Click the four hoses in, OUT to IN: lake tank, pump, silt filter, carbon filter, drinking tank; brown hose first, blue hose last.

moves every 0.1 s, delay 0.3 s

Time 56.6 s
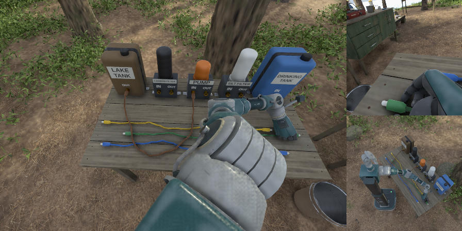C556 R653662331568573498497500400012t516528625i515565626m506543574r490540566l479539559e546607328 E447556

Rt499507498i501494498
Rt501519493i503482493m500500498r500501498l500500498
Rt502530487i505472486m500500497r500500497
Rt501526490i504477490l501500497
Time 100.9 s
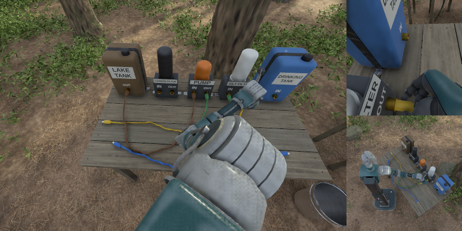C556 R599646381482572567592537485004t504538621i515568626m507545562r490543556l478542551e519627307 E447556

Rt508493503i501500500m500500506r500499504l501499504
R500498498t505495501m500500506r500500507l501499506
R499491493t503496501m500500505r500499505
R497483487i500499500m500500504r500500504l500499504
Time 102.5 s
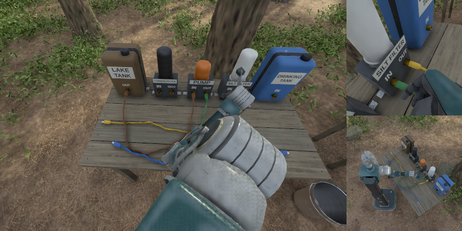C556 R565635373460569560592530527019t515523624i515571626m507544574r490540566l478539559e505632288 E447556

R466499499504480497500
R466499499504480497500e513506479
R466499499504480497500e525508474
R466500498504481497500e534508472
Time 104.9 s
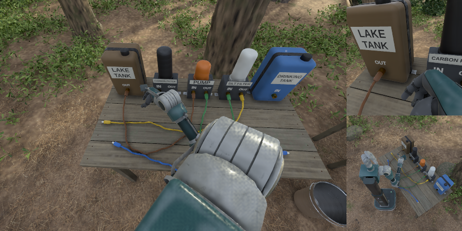C556 R458635364432573504505500600019t515523624i515571626m507544574r490540566l478539559e539635281 E447556

R451513478e484499516
R455517481e484498516
R464522487500500500500e486498512
R474524492e488499504
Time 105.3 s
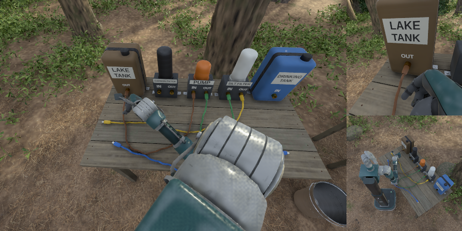C556 R436638354432573504505500600019t515523624i515571626m507544574r490540566l478539559e532635286 E447556

R484522496e491501499
R490517498e493501497
R496510499e497500498
Re499500500
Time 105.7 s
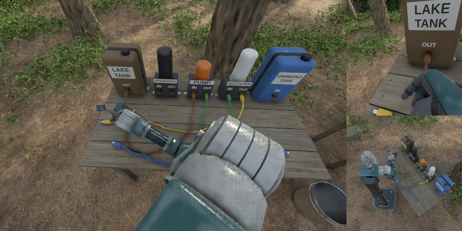C556 R422647350432573503505500600019t515523624i515571626m507544574r490540566l478539559e526635288 E447556

hold
hold
hold
hold
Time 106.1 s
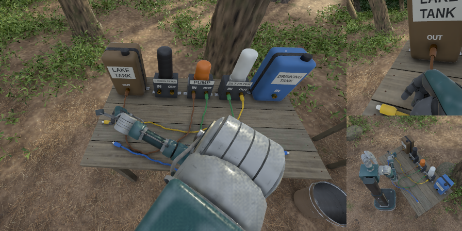C556 R420651350432573503505500600019t515523624i515571626m507544574r490540566l478539559e526635287 E447556

R500499499
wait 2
R495501500501501500500e496499504
R489503501e492498508
R485507501501501499500e490497511
R486511501501502499500e489497508
R491513500e494498505
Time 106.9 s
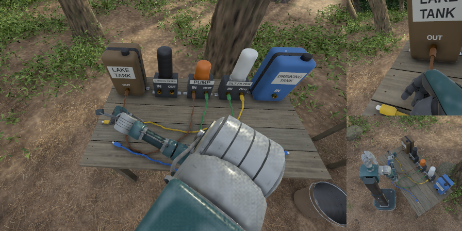C556 R419651350432573504506500600019t515523624i515571626m507544574r490540566l478539559e524634289 E447556

R497513499e500499504
R500511499e502499504
R500507499e501500501
R500504499
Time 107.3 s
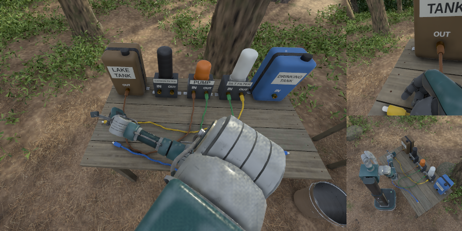C556 R414656351433574506507499600019t515523624i515571626m507544574r490540566l478539559e522634291 E447556

hold
hold
hold
R500501498
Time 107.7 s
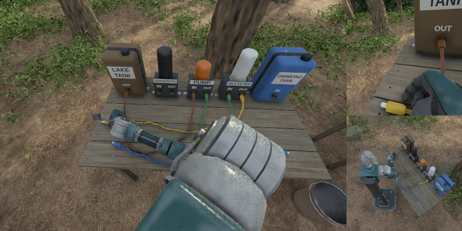C556 R414659351433574506507499600019t515523624i515571626m507544574r490540566l478539559e522634291 E447556

R500503498
R500503498
Rt499499500
hold
Rl501499500
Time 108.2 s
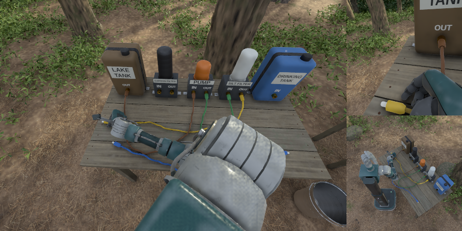C556 R414659351432573506507499600019t516524624i515571626m507544574r490540566l478539559e522634291 E447556

Ri499500500
R500500498
R500498498t498498501
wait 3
Rt499507500i500494500
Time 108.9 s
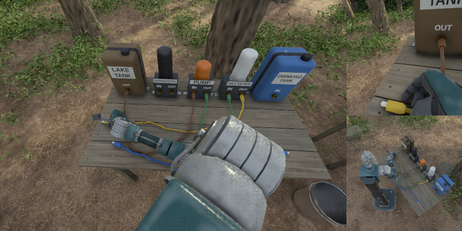C556 R414659351433574506507499600021t515522625i515571626m507544574r490540566l479539560e522634291 E447556

Rt500508499
Rt500508499i500494500
Rt500507500i501494500
Rt500504500i501494500
Rt500504500i501494500
Rt500505498i501494498
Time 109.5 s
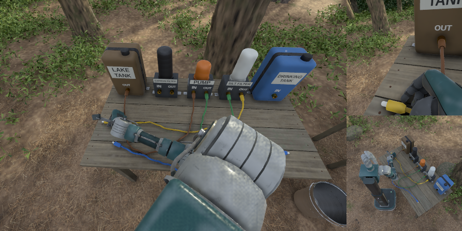C556 R414659351433574506507499600010t515529624i515565626m507544574r490540566l479539560e522634291 E447556

Rt501517495i502483494m500500498r500500498l500501498
Rt503527490i505474489m500500497r500500497l500500497
Rt504532487i506470486l501500497
Rm500500497r500500497l501500497
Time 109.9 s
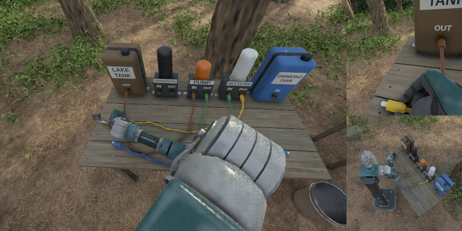C556 R414659351433574506507499600007t515531625i516561626m507544574r490540566l479539559e522634291 E447556

Rt504532486i506470486m500500497r500500497
Ri506470485m500500497l500500498
Rt504533485i506469485m500500497r500500497l500500498
Rm500500497l500500498
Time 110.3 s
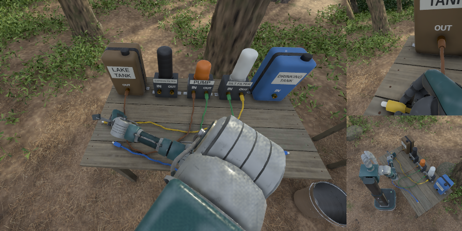C556 R414659351433574506507499600005t515533625i516560625m507544570r490540562l479539556e522634291 E447556

R500496499i506468484m500500497r500501497l500501498
R500489499t504533485m500500497l500501498
R500478499
R502470499m500500497r499501498l500501499
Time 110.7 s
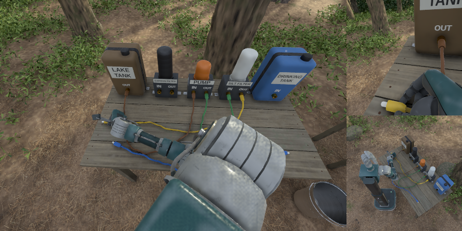C556 R414659351433574506507499600004t515533624i516560626m507544566r490540559l479539553e522634291 E447556

R508466500499505501500e499498504
R517466501498511502500
R523472501497516503500m500501500r500502499l500501499e501502492
R525482501497518503500e503502494
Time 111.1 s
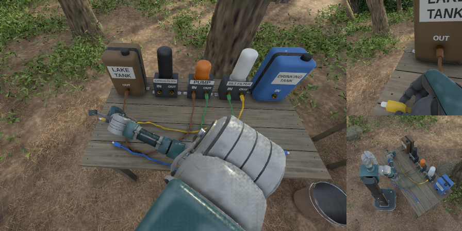C556 R415648351432573507510500600004t515533624i516560626m507544563r490541557l478541552e522633292 E447556

R525490501497519503500e506501499
R525495502497519503500e507500502
R524497502497518504500e505501498
R523498501497518504500e502501496
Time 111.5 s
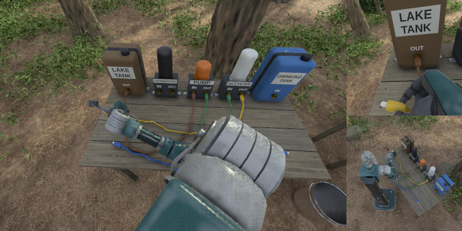C556 R425640353432571520533506594005t515533624i516560626m507545563r490543556l478542551e523634290 E447556

R523499501497518503500e502500498
R523499501497519503500e501500499
R524500501497519503500e501501498
R524501501497519503500e502500501
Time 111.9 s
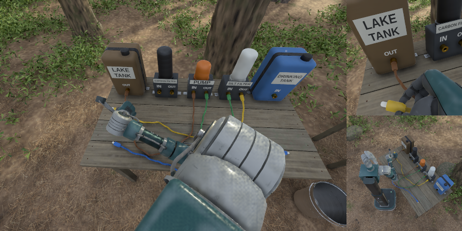C556 R435639354435569534556513582005t515533624i516560626m507545563r490543556l478542551e525634289 E447556

R524500502497518503500e501500501
R523500502497518503500e497501496
R523500501497518503500e494502491
R522500501497519503500e492502491
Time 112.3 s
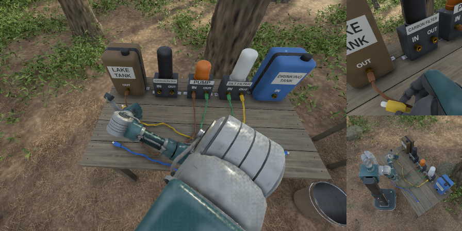C556 R445639356443568547575520563005t515533624i516560626m507545563r490543556l478542551e525634289 E447556

R523500502497519504500
R523500502497519504500
R523500502497518503500
R522500503497518503500
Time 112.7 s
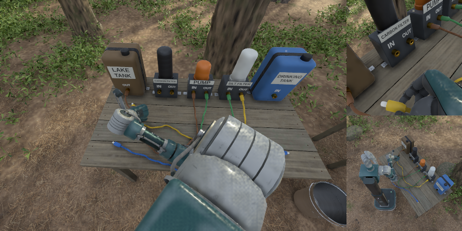C556 R455640358453567557587527540005t515533624i516560626m507545563r490543556l478542551e523635285 E447556

R522501505497518503500e486500492
R522501506497519503500e485500494
R525503509496518503500e489499499
R529505515497517503500e495499505
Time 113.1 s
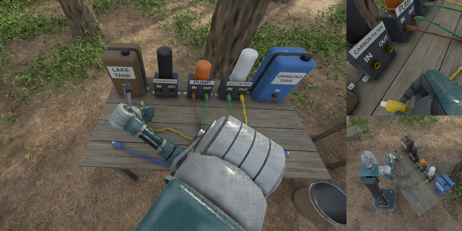C556 R465640360466568564593533515005t515533624i516560626m507545563r490543556l478542551e518636282 E447556

R528508521498514502500e499498509
R520510526499508501500e501498513
R511510525e502498513
R505508520
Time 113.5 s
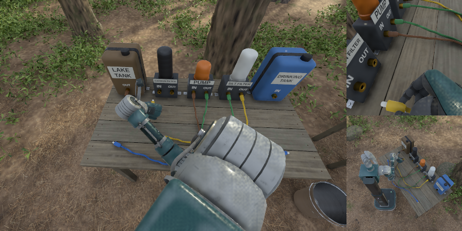C556 R477643367479570568593537491005t515533624i516560626m507545563r490543556l478542551e515635283 E447556

R502505512
hold
hold
hold
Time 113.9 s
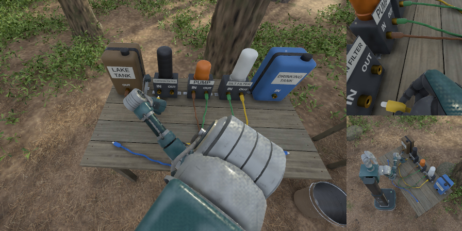C556 R480647375480571568592537489005t515533624i516560626m507545563r490543556l478542551e515634287 E447556

hold
R500499504499501500500
R500498509497502501500
R499497511496502501500
R499497509
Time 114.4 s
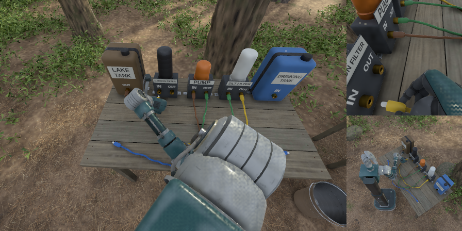C556 R480647376480571568592537488005t515533624i516560626m507545563r490543556l478542551e515634288 E447556

R500497508499501500500
R501499507
R501499508
R501499507
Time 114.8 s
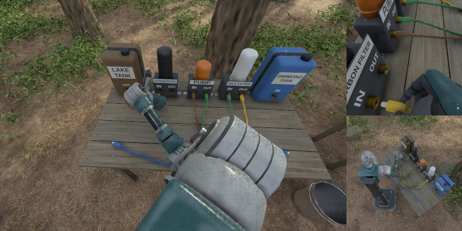C556 R480646380481573565592537485005t515533624i516560626m507545563r490543556l478542551e512632292 E447556

R501499504
hold
R500499502
hold
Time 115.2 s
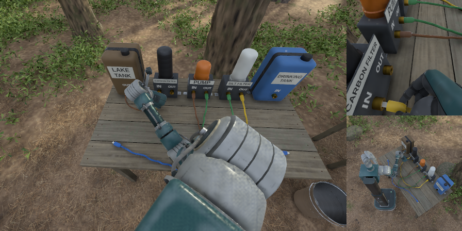C556 R480646383481574565592537484004t513534624i516560626m507545563r490543556l478542551e511632294 E447556

Rt507534484i506466483
R500498504499499500500t507536483i507465482
R499497507498499500500i507464481
R499497509
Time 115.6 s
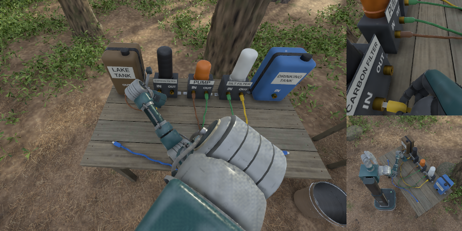C556 R480646384481574565592537484004t513534624i516560626m507545563r490543556l478542551e511632295 E447556

R499498509
R499498510
R498498512
R498498513
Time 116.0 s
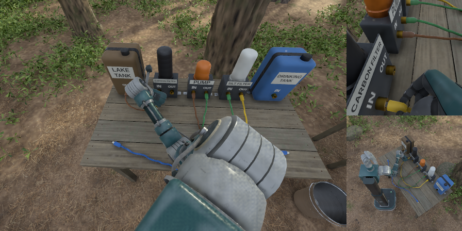C556 R480646385481575563592536484004t512534624i515561626m507545563r490543556l478542551e510631297 E447556

R497498514
R497498513
R496499515
Rt511532484
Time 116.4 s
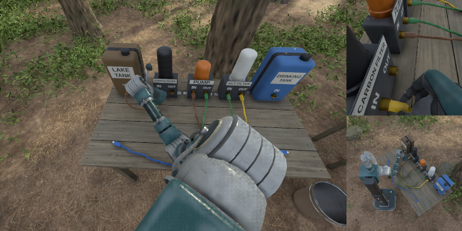C556 R480646388482576563592536483003t509536623i515562626m507545563r490543556l478542551e509630300 E447556

R497500512
hold
hold
R499500505501499500500t510523490i506468487e503499503
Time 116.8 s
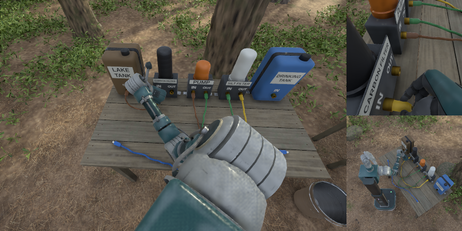C556 R479645390482576562592536483001t506539622i515564626m507545563r490543556l478542551e508629301 E447556

R500500499500500500500t504508498i502488497e504500501
R499500499t500499500i500501500
Rt500499500i500502500
Rt500499500i499502500
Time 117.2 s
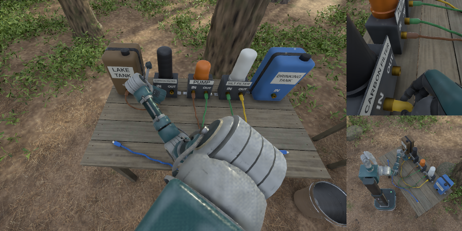C556 R479645389482576562592536483001t506539622i515564626m507545563r490543556l478542551e509629301 E447556

R500499499t501498500i500501500
Rt502493500i500503499m500500502r500499501l500499501
Rt505489501i500505498m499501504r500499502
R500499498t506490502i500503499m499500506r500498506l500499504
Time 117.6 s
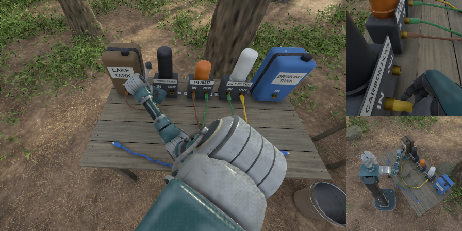C556 R479645388482576562592536483005t505537622i514568627m507545563r490543556l478542551e509629300 E447556

Rt506494502i500499500m499500506r500499504l501497505
Rt505497501m500499504r500497505l501499506
R500498498t503497501i500499500r500498504
R500492493m500500502l500501503
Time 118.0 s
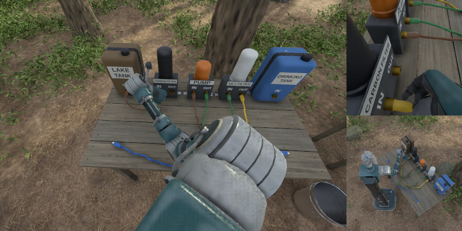C556 R479645388482576562592536483017t511527623i515572625m506545568r490541559l478540553e509629299 E447556

R498484486500499500500t501498500m500500502r500500502l500500502
R493481476501496499500m500500502
R489483469502492498500r500501501
R486488467503487498500m500500502r500501501
